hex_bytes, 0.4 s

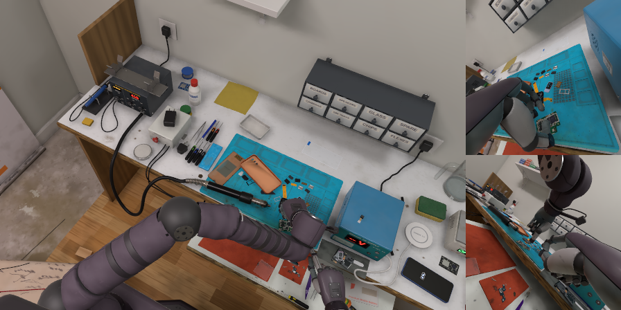R 322 1121 303, -3 81 58, -5 -58 81, 0, tips 35 89 106, 29 117 140, 6 32 67, -9 29 61, -21 30 56. L 272 1121 464, 0 100 0, 0 0 -100, 7, tips 16 -25 122, 16 -60 123, 7 -35 80, -9 -32 70, -22 -32 62. Camera 1932, 5 84 54, 100 -6 0

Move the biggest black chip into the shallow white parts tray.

800800800800800800FFF8008008008008008008008008008008008008008008007FF801883800800800EF5800800800800800800800800800800800800800800800
